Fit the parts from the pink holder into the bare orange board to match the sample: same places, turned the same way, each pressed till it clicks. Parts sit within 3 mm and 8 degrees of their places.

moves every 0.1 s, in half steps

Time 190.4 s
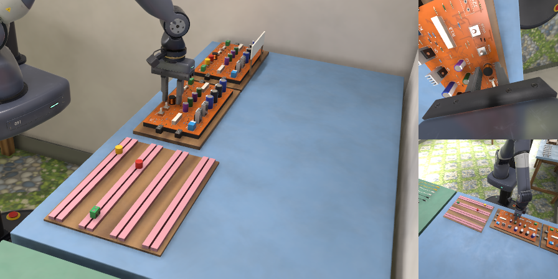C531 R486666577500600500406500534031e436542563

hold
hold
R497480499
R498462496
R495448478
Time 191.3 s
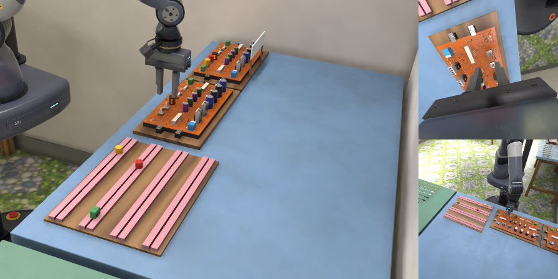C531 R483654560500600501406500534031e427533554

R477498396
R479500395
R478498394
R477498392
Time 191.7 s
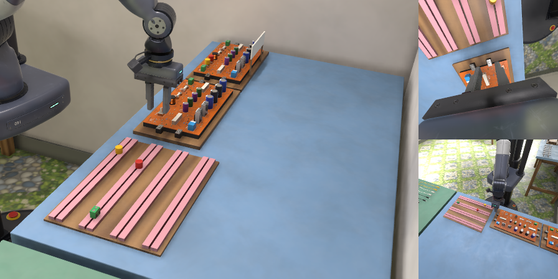C531 R479653537500600501406500534031e424531543

R477500396
R477500396
R478500398
R480502403
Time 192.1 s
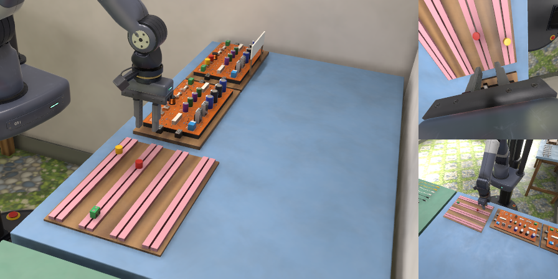C531 R474654514500600501406500534031e422531532

R481506410
R484516430
R490524454
R496520476
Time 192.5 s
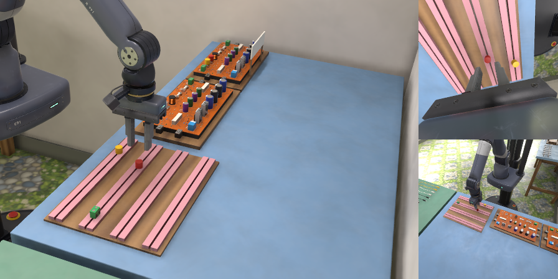C531 R472658500500600501406500534031e423534523

R497514493
R497506499
hold
hold
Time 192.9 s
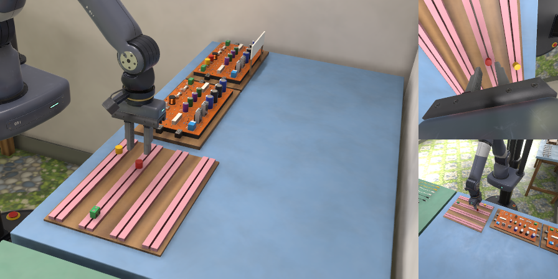C531 R472659500500600500406500534031e424535522

R498512501
R498526501
R498538501
R498542501
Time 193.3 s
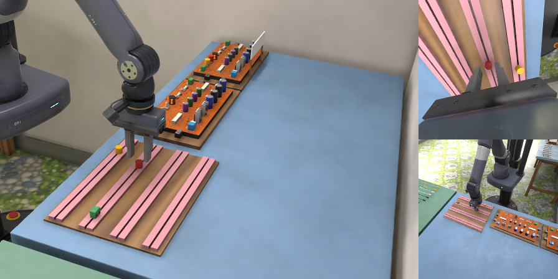C531 R472666500500600500406500534031e427538521

R498534501
R497518499
R497506499
hold
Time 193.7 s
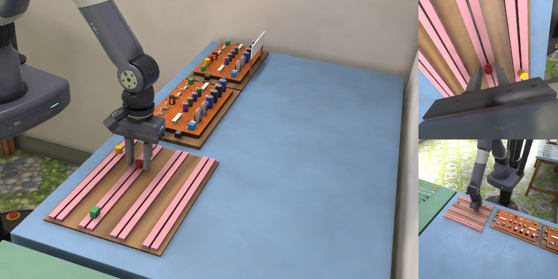C531 R472670500500600500406500534031e430541519

hold
R498500501500500500468
hold
hold
hold
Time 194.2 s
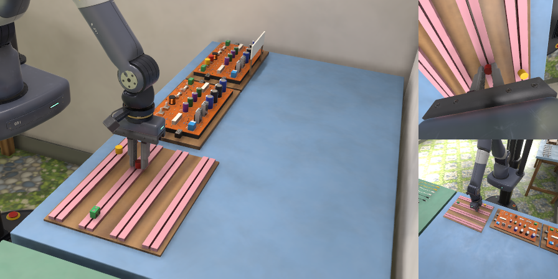C531 R472670500500600500406500534017e430541520

hold
hold
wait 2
R498482501
R498462501
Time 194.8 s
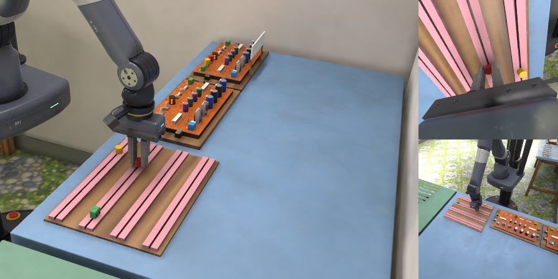C531 R472667500500600500406500534017e429540520

R499442503
R500430511
R507438539
R511458568
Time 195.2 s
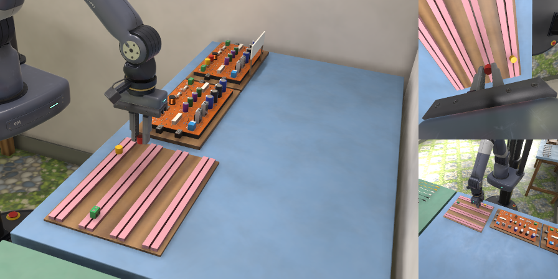C531 R473654506500600500406500534017e422533526

R514478588
R515492596
R517498600
R517500600
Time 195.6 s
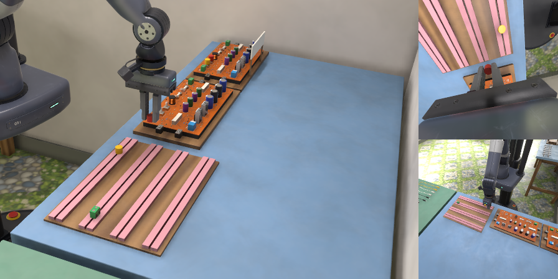C531 R476652528500600500406500534017e422530536

R515500601
R514500599
R516498598
R517500600
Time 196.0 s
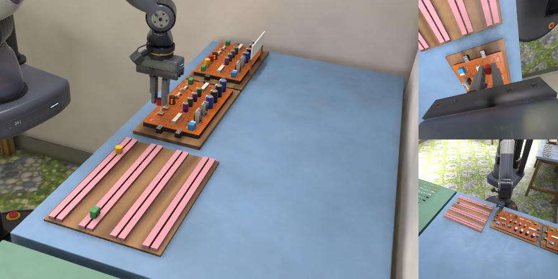C531 R480652547500600500406500534017e424531547

R515504592
R513508582
R510518561
R507526539
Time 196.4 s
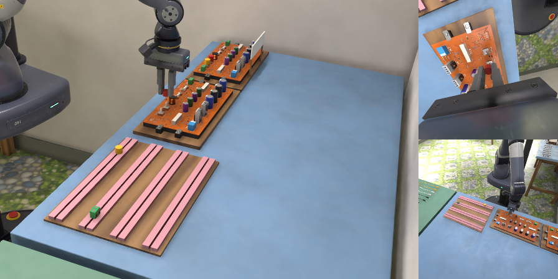C531 R483656566499600500406499534017e427534555

R502522519
R498514505
R497506499
hold
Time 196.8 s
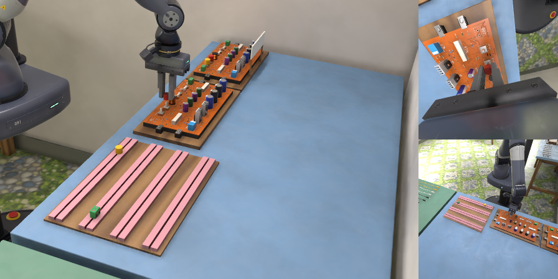C531 R483659568500600500406499534017e430536557

hold
R499504498
R497510499
R497510499
R497508499
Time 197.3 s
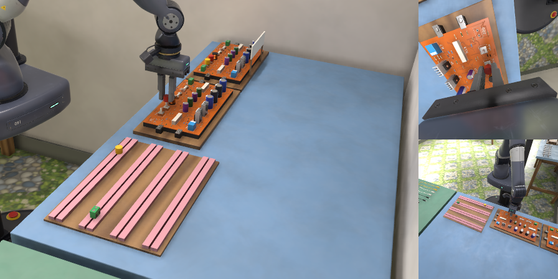C531 R483660568500600500406500534017e431537557

R497506499
R497508499
R499508498
R497508499
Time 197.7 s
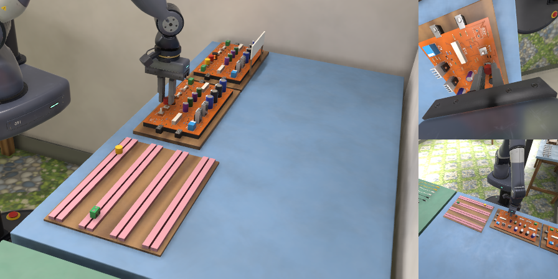C531 R483662568500600500406499534017e432538557

R497508499499500498500
R497510499
R497510499
R497510499
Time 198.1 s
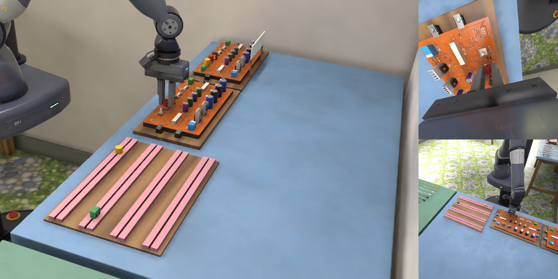C531 R483664568501600500406501534017e433538558

R497512499
R497514499
hold
hold
R497508499
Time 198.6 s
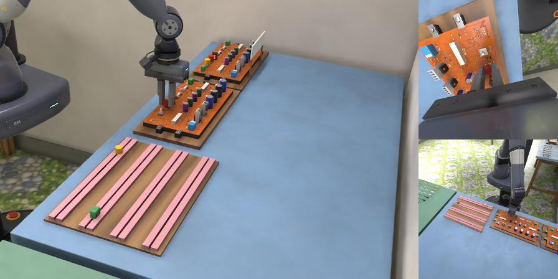C531 R483664568501600500406501534017e433539558

R497502499
R497498499
R497496499
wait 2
R497496499500500500513
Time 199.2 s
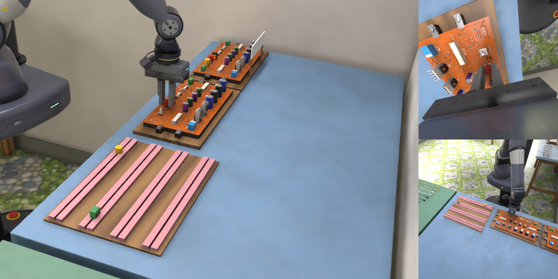C531 R483664568500600500406500534017e433538558

hold
hold
hold
hold
hold
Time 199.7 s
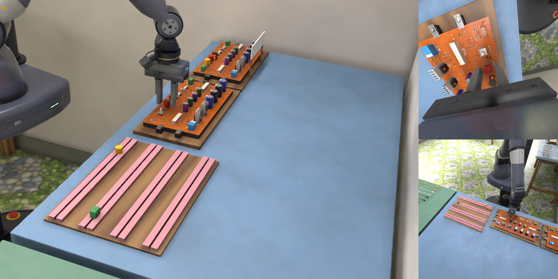C531 R483664568500600500406500534030e433538558

R498482496
R496464491
R485456472
R472458447
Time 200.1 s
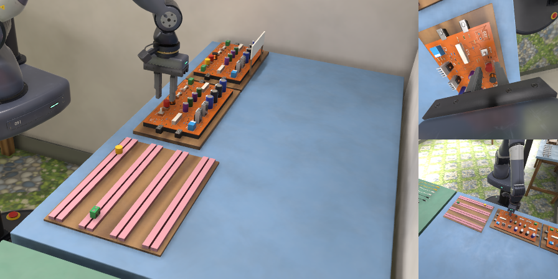C531 R482657565500600500406500534030e428534556

R461472423
R457488410
R454496404
R453498405
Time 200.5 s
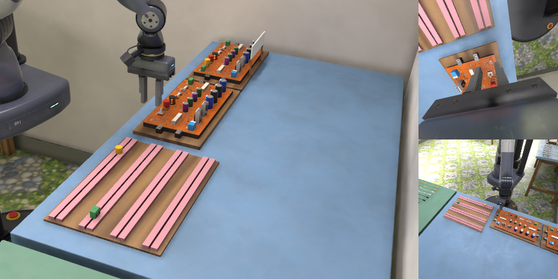C531 R473654546501600500406500534030e421529546

R452498403
R452500403
R454502409
R458506418
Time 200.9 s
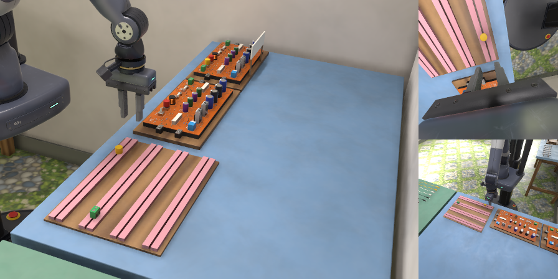C531 R463654526501600500406500534030e415527537

R468514433
R477522453
R488524473
R495518489
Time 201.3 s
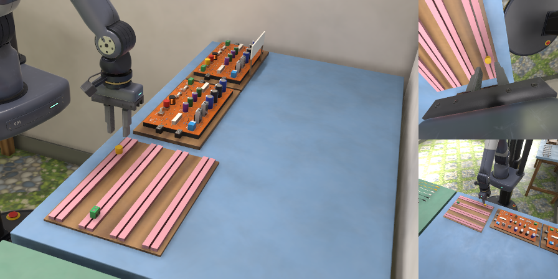C531 R458658515500600500406500534030e416528530

hold
hold
hold
R498512501
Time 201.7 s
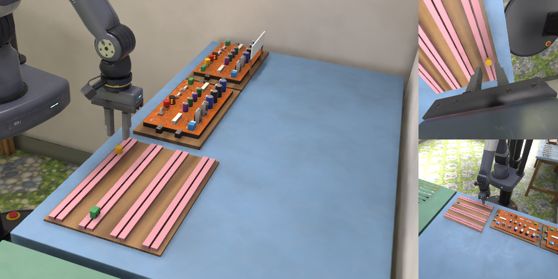C531 R458659514500600500406500534030e417529530

R498528501
R497538499
R497542499
R498534501
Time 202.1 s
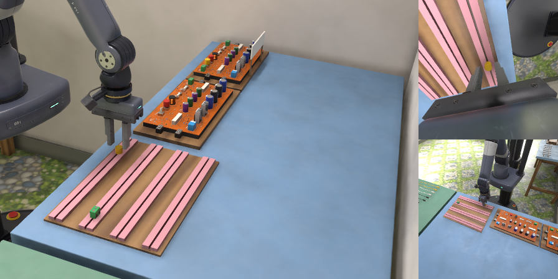C531 R458667514500600500406500534030e423533528

R498518501
R497508499
hold
hold
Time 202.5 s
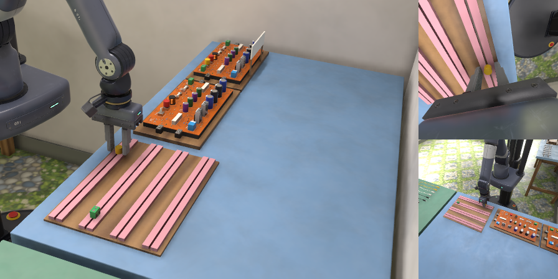C531 R458670514500600500406500534030e425535527

R500498500500500500470
hold
hold
hold
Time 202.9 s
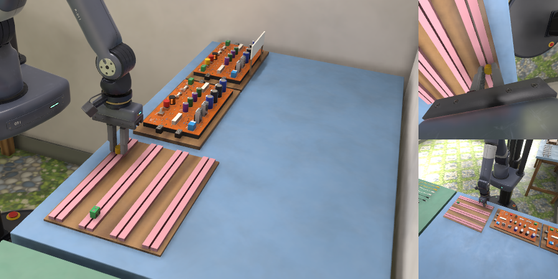C531 R458670514500600500406500534017e425535527

hold
hold
R498482501
R498462501
R500440504
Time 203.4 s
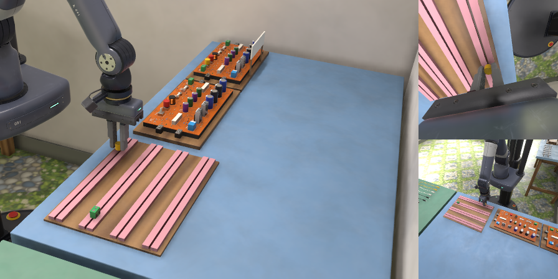C531 R458666515500600500406500534017e422532528

R506428513
R519440537
R532460565
R542480584
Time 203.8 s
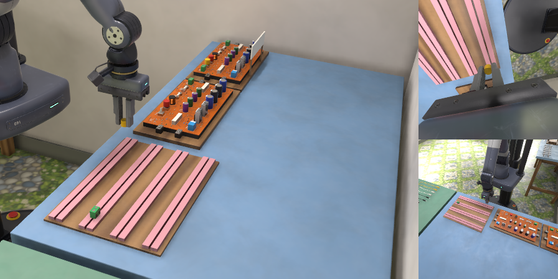C531 R462653523500600499406500534017e414526536

R547494593
R547500595
R547500593
R543504590
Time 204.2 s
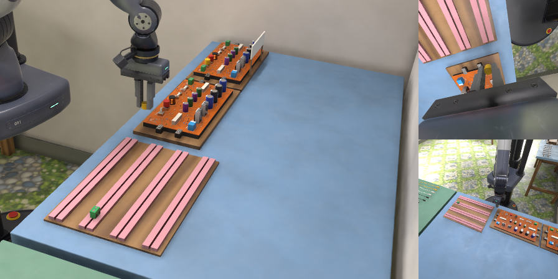C531 R472652543500600499406500534017e420528545

R540508583
R532518565
R522526543
R510524522
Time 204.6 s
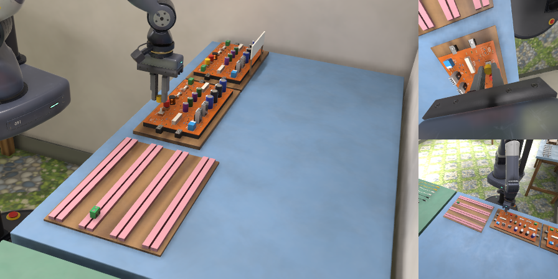C531 R479656558500600499406500534017e426533552

R503516507
R500508500
hold
hold
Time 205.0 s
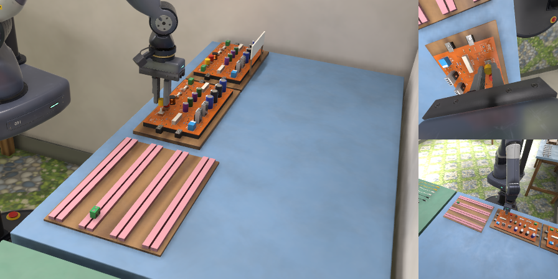C531 R480659559500600500406500534017e428534553

R497504497
R495510498
R497510499
R497508499
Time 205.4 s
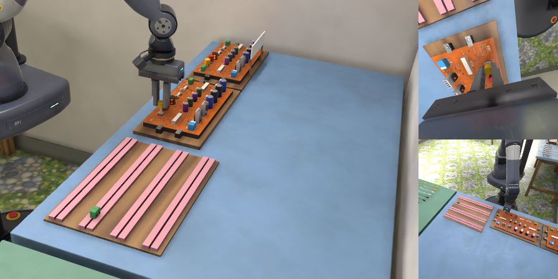C531 R480661559500600500406500534017e429535553

R497508499
R497508499
R497508499
R497508499
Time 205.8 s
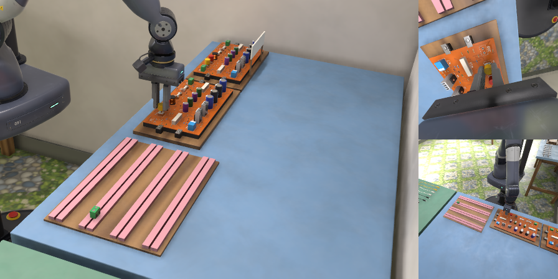C531 R480663559500600500406500534017e430536553

R497508499
R497510499
R497510499
R497512499
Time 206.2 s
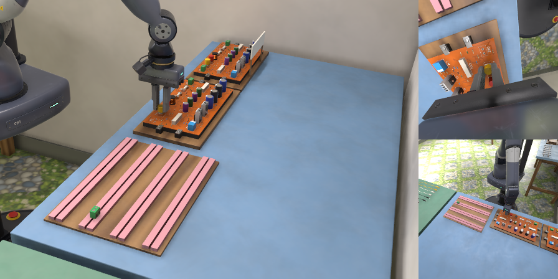C531 R480664559500600500406501534017e431537553

R497514499
R497514499
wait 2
R497508499
R497502499
R497498499
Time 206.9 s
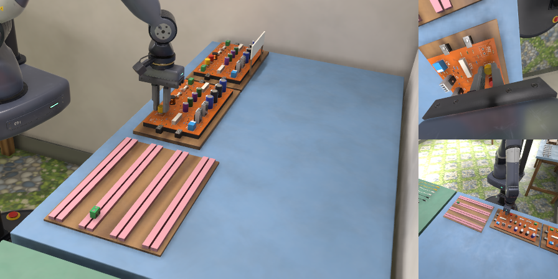C531 R480664559500600500406500534017e431537553

R497496499
hold
hold
R497496499500500500513
hold
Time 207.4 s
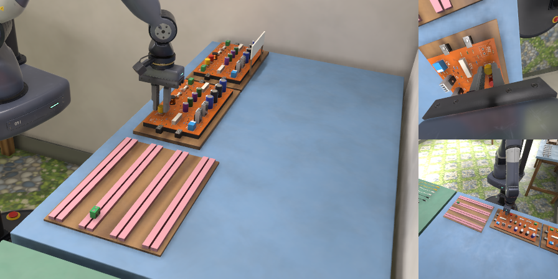C531 R480664559500600500406500534018e431537553

hold
hold
hold
R497498499
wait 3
R498480496
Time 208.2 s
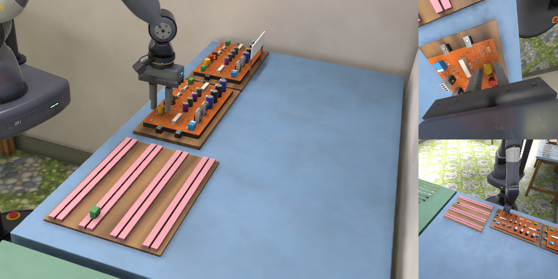C531 R480663559500600500406500534030e431536553

R497462488
R490454463
R482460436500500500496
R476474412
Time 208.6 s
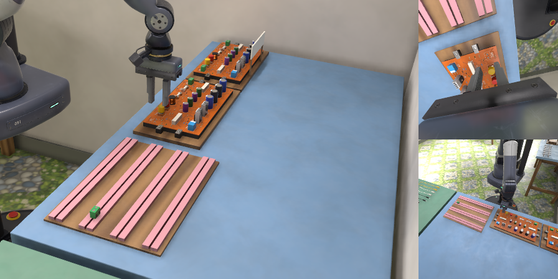C531 R478655551500600500406500534026e424531549

R474490398
R475498395
R473500396
R472498394500500500500
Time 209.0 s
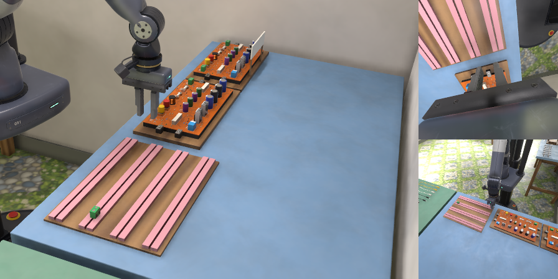C531 R472654529500600500406500534026e421529538

R471498392
R472500394
R472500394
R474500393
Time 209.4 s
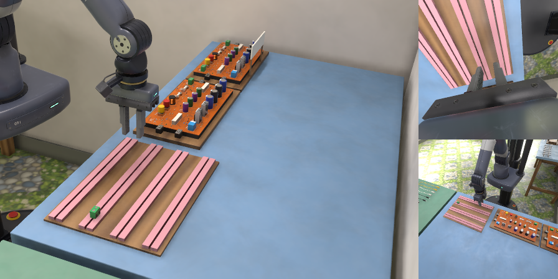C531 R467654505500600501406500534026e418530527

R475500395
R473500396
R472500394
R471500392
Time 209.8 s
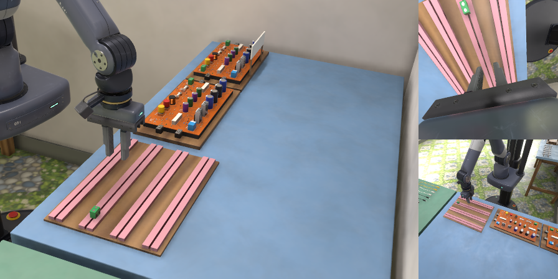C531 R461654482500600500406500534026e416533515

R473500396
R476504403
R477508411
R482518436
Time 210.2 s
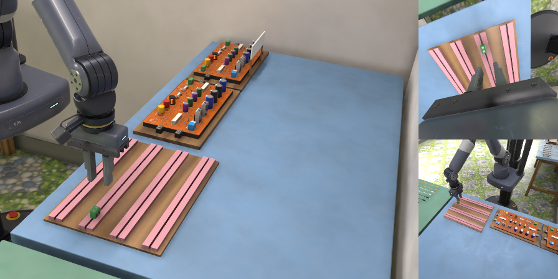C531 R456655460500600500406500534026e414538504

R488524459
R495520480
R498512495
R498506501
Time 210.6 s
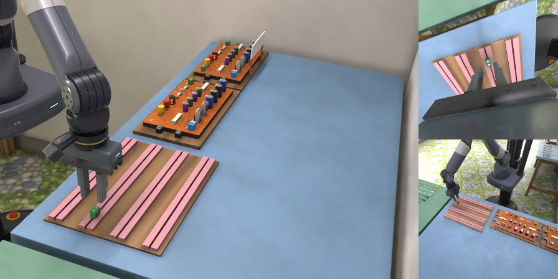C531 R454659454500600500406500534026e415541499

hold
hold
hold
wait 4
R499510503500502500500
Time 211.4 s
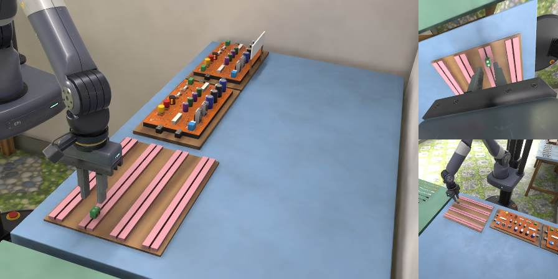C531 R454660454500600500406500534026e415541499

R499524503
R498536501
R498540501
R498532501
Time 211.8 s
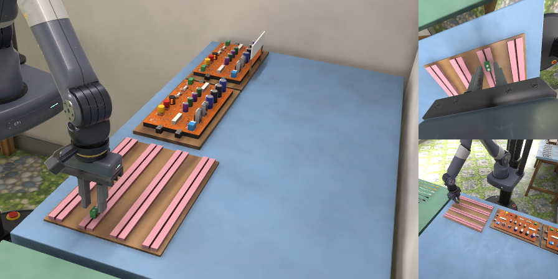C531 R454667455500600500406500535026e418545496

R498516501
R498506501
hold
hold
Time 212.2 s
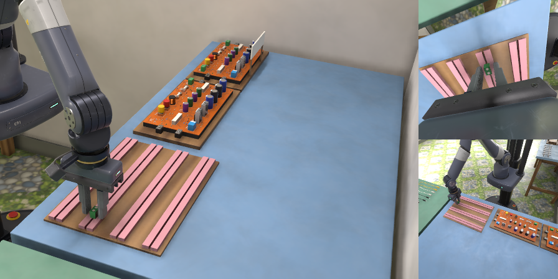C531 R454669455500600500406500535026e418546495

R498498501500500500474
hold
hold
hold
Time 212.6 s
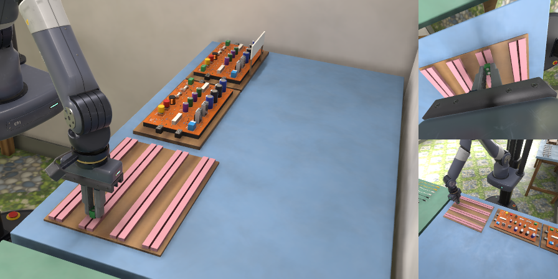C531 R454669455500600500406500535012e418546495

hold
hold
R500480500
R500460500
R500438504
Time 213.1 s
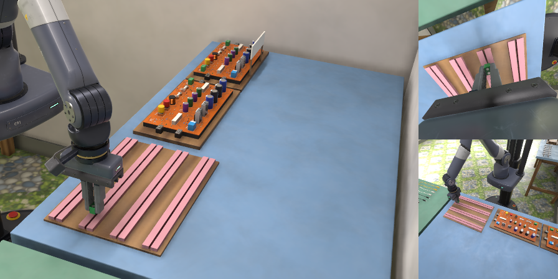C531 R454666455500600500406500535012e417544497

R501424513500502500500
R506434532500508500500
R511456554501516502500
R517476571501532502500
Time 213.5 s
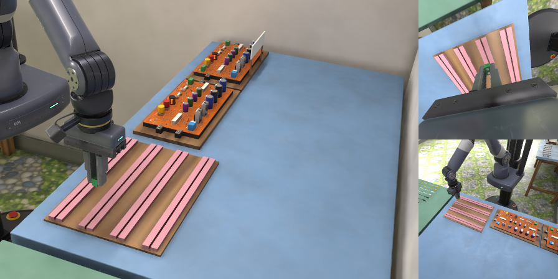C531 R456652461500600500409500541012e413536506

R517490582500552500500
R517498582500572500500
R518498584502588499500
R517500582502596499500
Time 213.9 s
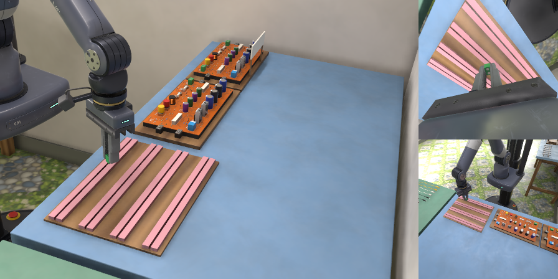C531 R460651477499600500434500575012e414532515

R517500582500598500500
R519498581500598500500
R519498581499598498500
R518500584499600498500
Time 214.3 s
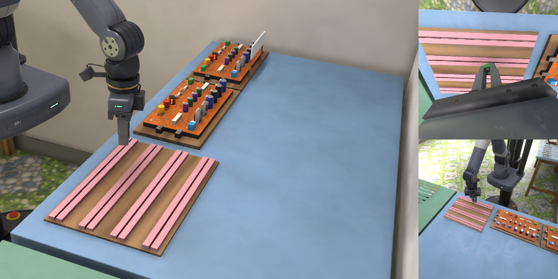C531 R464651498500600499511501599012e415529524

R518498584500602500500
R519498581502600499500
R517500580502598499500
R517500582500600500500
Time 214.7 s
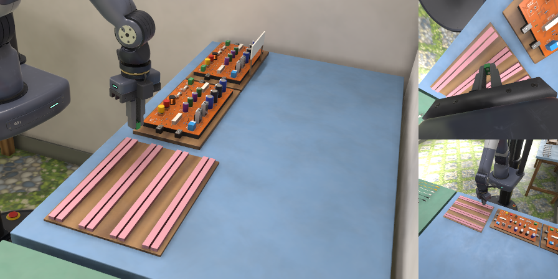C531 R469651516500600500577500564012e417528533

R519498581500598500500
R519498581499596498500
R519500581501592497500
R517502582502576499500
